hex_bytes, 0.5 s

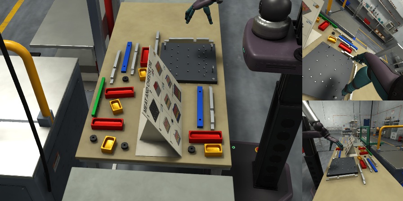R 210 977 1565, 0 100 0, -99 0 16, 96, tips 15 -12 123, 21 106 124, 4 106 125, -13 107 122, -28 104 102. Base. Camera 2058, -2 70 72, 100 3 0

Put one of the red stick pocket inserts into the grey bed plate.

8027FE7FF800800800000800800800800800800800800800800800800800800800A1E6598D4
